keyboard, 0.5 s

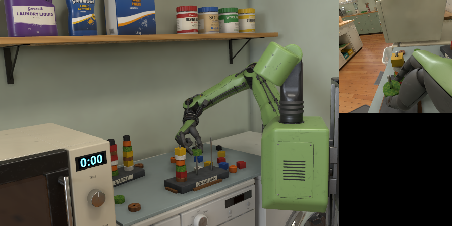R 77 375 1347, 37 74 -56, -83 0 -56, 18, tips 15 23 124, 15 67 125, 7 45 63, -10 43 56. Base. Camera 508, -1 17 99, 100 5 0

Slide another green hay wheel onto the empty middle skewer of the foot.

> d1 f67 w1 e2 x15
